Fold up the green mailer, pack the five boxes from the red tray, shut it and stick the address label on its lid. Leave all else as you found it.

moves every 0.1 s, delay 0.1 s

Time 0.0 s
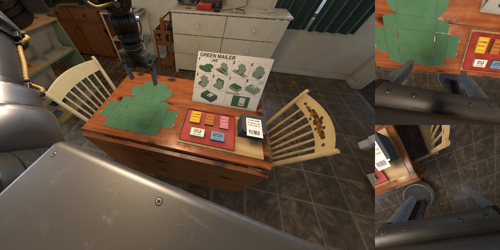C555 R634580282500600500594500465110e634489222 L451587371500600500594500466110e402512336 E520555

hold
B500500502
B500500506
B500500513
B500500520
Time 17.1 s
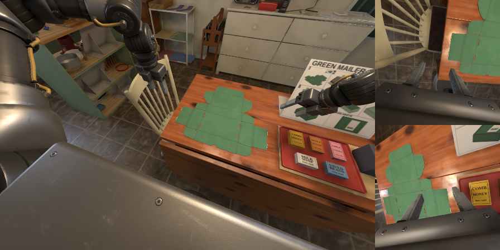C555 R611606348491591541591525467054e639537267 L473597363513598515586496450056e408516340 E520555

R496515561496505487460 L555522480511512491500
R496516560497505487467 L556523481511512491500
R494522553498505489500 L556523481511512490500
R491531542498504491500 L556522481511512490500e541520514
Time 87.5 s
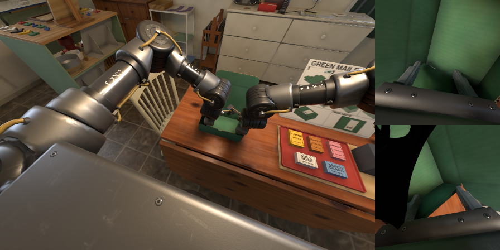C555 R569631346523583551541445572086e600536300 L532636360516585550475552419078e476542347 E520555

R486508507498491503500
R490513506499493504500
R496513504500496503500
R498513502
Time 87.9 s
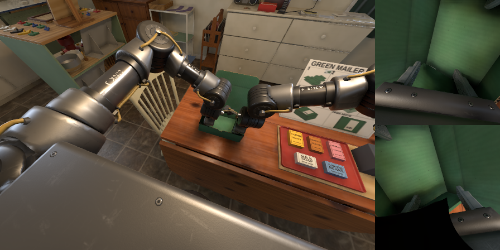C555 R565635348514584552536447577085e603540299 L532636360516585550475552419078e476542347 E520555

R499512501
R500515502 L497513503501501500500
R500515502 L494504504501502499500
L491494506500503499500
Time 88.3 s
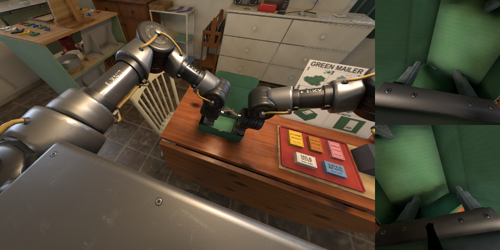C554 R565636348514585551536448577083e604541299 L532636361517585550475553419079e475542348 E520555

R500514502 L488494507501505502500
L487497508503505506500
L486498508503504508500
L486498508503503507500
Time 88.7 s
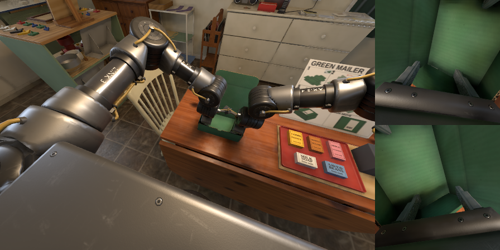C555 R564636348512585551537449577083e604541299 L530634361518585550469553421081e472540348 E520555

L487498508502502506500
L486498508
hold
L490498506e500493499
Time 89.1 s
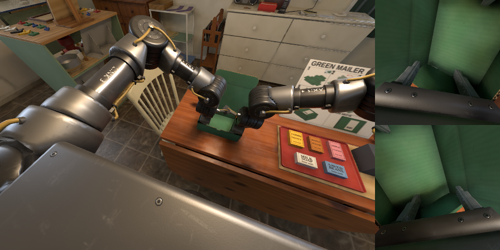C555 R563636348511585551538449577083e604542299 L529634362517584551469554422081e471540348 E520555

L494497505501501505500e505491497
L498495503501500504500
L498491503500499502500
R508515499 L498488503500497501500
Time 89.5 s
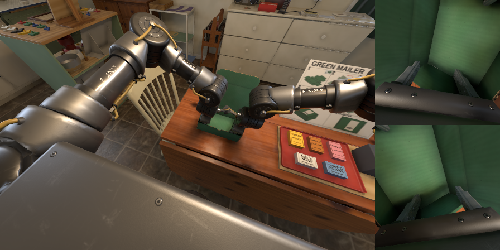C555 R563636348511585551538449577083e605542298 L529632362516584551470554421081e473538347 E520555

R508515499 L495489504499494499500
L493494504498491496500
R508514499 L491501505498491496500
L490504506499493497500
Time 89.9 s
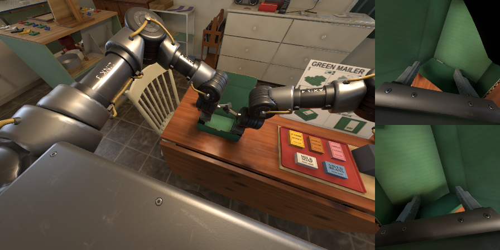C555 R564636348512585551538449577083e605542299 L527629362515584552482554418080e471536348 E520555

L492506505
L494508504
R508514499 L495510504
L496512504
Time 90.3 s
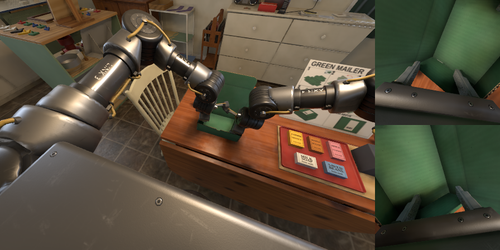C555 R564636348511585551538449577083e605542299 L526630363516584552486554417080e469538349 E520555

R507514500 L494514505
L494515505
L493514505
L492513506
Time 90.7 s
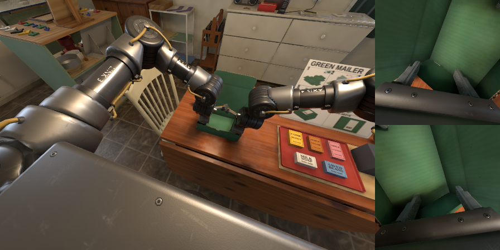C554 R563636349511585551538449577083e604542299 L526634363517584552485554417080e469541349 E520555

R508514499 L492510506
hold
L492507506499497502500
hold
hold
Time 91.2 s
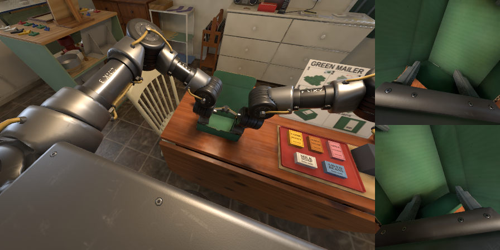C554 R563636349511585552539448577083e604542299 L526635363517584552484554417080e469542349 E520555

L492511506
L491514506
L491514506
hold
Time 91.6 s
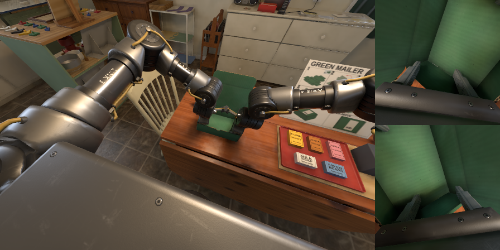C554 R563636349511585552539448576083e604542299 L526636363517584552484554418079e469543350 E520555

L491513507
hold
hold
hold
L491517507
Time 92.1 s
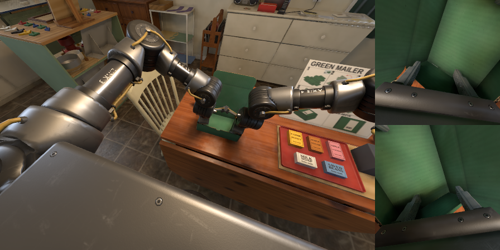C554 R563636349511585552539448576083e604542299 L526636363517584551484554417079e469543350 E520555

L491521507
hold
hold
hold
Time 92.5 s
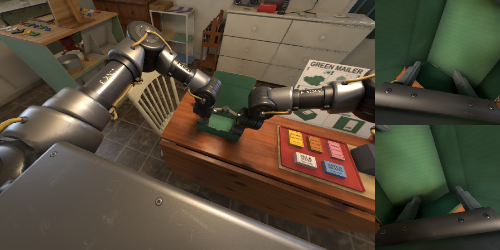C554 R563636349511584552539448576083e604542300 L526636363517584551483553417077e469543350 E520555

hold
hold
R507516500 L498511504501500503500e510501497
R507517500 L504502502502504505500
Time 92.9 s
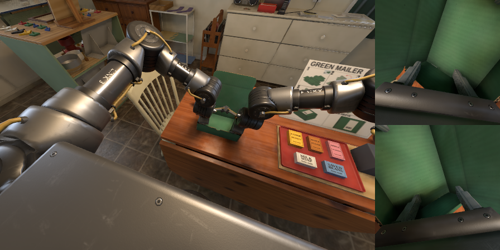C554 R564636349512585552538448576083e605542300 L526636363517585550482553417078e470542350 E520555

R507517500499499496500 L506496500502506505500
L505491500502506504500
R508516500 L504487501501504503500
L502487502
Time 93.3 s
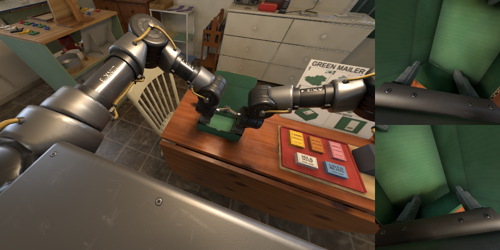C555 R564636348512585551538449577083e604542299 L528632362516584551473553420080e473538348 E520555

L500490502500499501500
L499493503501498501500
hold
L500501502
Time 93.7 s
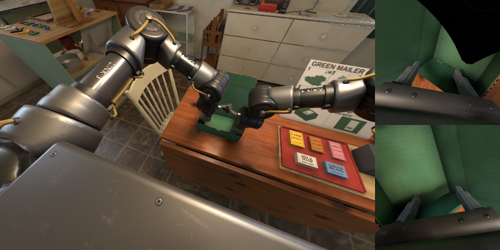C555 R564636348512585551538449577083e605542299 L528628362515584552474554420080e473535347 E520555

hold
hold
L494502504499496499500
R508516500 L487502506498492497500
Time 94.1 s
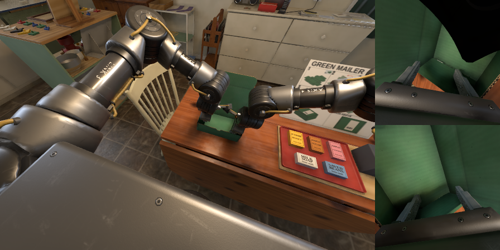C555 R564636348512585551538449577083e605542299 L527628362515584552476554419080e472535347 E520555

L485503506498492497500
L486506506499494498500
L488509507500496500500
L490511507
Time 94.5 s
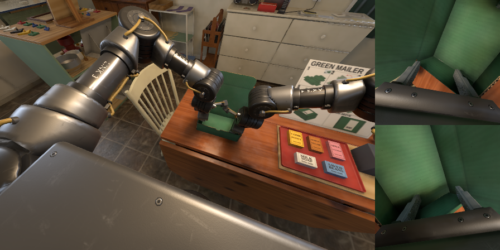C554 R563636349511585551538449577083e604542299 L523628363515584552488553416080e467536349 E520555

L493513506
L495516505
L495517505
L495518505
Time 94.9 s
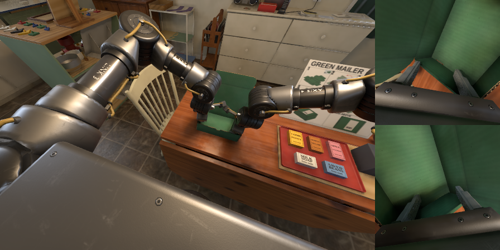C554 R564636349512585551538449577083e604542300 L522630364515584553488555417081e467538350 E520555

L495521505
L495522505
L494521505
Le499507501
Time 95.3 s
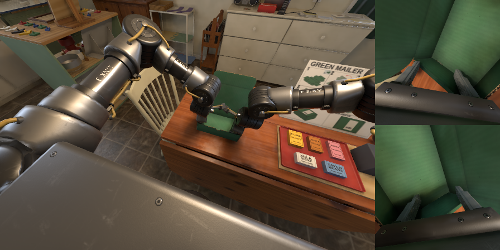C554 R564636349512585552538448576083e605542300 L523632364516581556488558419083e468540350 E520555

hold
hold
hold
R502504501499498496517 L499508503494499504504
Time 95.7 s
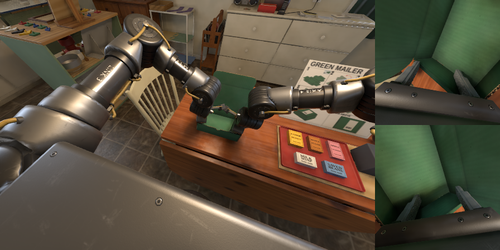C554 R564636349512585552538448576083e605542300 L523632364516581556488558420083e469540350 E520555

R498490502e490486503 L503497502
R498474501500499497500e492474500 L505483501493500501500
R501459499501501499500e500465494 L505469499494502496500
R508451493501501501500e512463486 L496458497494503494500
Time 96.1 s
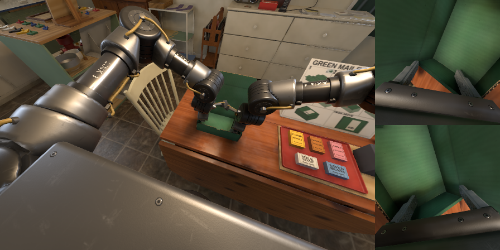C555 R563626347513585551537448577100e602533297 L523625362517584551487553416087e465533347 E520555

R516453489499501503500e523465479 L486456498493504495500
R529469481493500504500 L472465498488506499500
R538485472487499505500 L458477498484508504500
R543496465484498505500 L450486501482509507500e440488497
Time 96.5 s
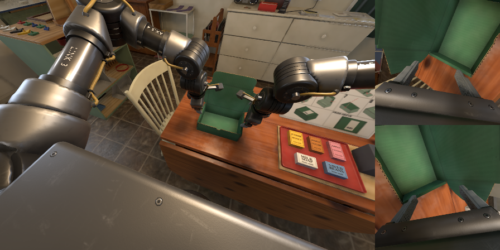C555 R574613340509590543539457581100e616522286 L512610362522591536481540410087e443523349 E520555

R546500465484497505500 L446489507483508508500
R551504473485498503500e536502466 L446491515485507508500
R554508483487498502500e527504473 L450493519487507508500
R556511491488498502500e521507479 L468497514491504505500
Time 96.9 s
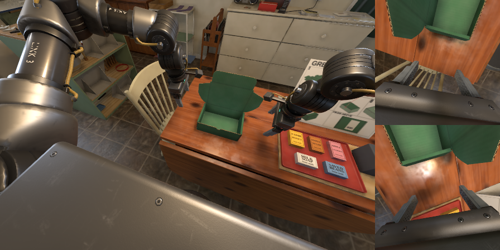C555 R594613329503597524538477590100e632522272 L491605367514598513468517407087e424520347 E520555

R559512495489499501500e516508484
R560512496489499501500e510507490
R559512496490499501500
R558511496490499500500
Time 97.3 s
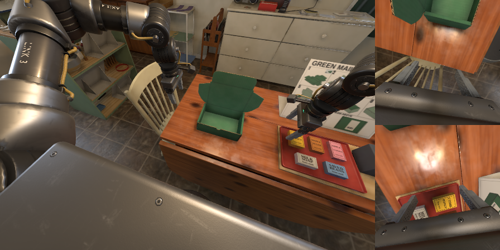C555 R619618327500600508536493593100e636526267 L488605368513599509467513407087e422520346 E520555

R553510496491499500500
R533506498495499500500
R513503499498499499500
hold
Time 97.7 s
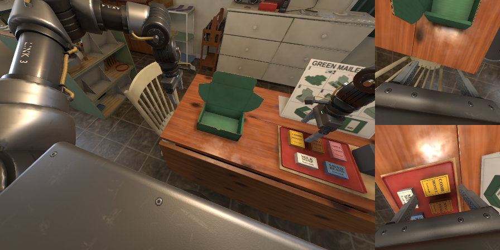C555 R634621325499600499535501594100e636528268 L488605368513599509467513407087e422520346 E520555

hold
hold
hold
R500500500 L500500500
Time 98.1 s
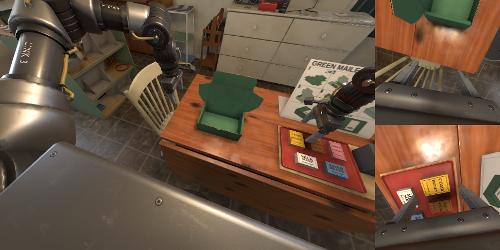C555 R634621325500600499535501594100e636528269 L488605368513599509467513407087e422520346 E520555

R499499499 L499499499
hold
R499499499
hold
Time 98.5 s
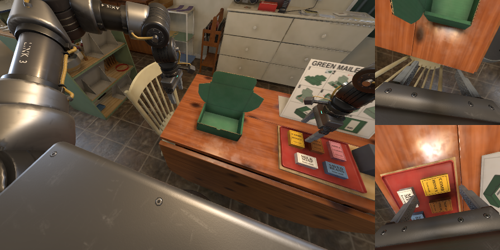C555 R633620325500600499535501594100e636528268 L488605368513599509467513407087e422520346 E520555

hold
R499515498500501500503
R498529496500502500500e506523500
R499533497
R500528499
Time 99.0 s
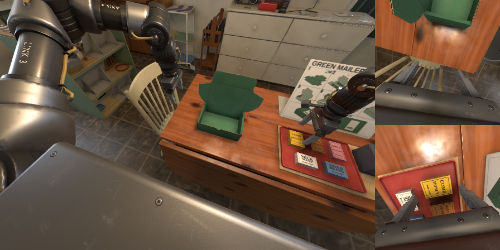C555 R633628324500600499536501593100e638535269 L488605368513599509467513407087e422520346 E520555

R500523500501500500503
R499519499501500500503
R499511500
hold
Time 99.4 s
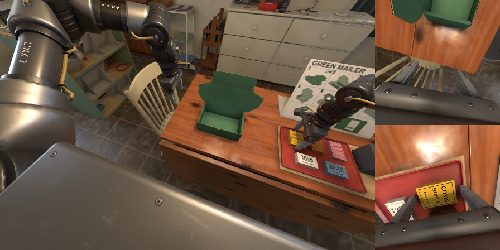C555 R633637324500600500537500593103e638540270 L488605368513599509467513407087e422520346 E520555

R501500500
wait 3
R500500500500500500494
hold
hold
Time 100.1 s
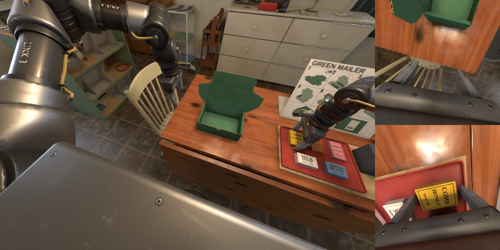C555 R633637324500600500536500593103e638540270 L488605368513599509467513407087e422520346 E520555

hold
R500500500500500500494
hold
R500500500500500500494
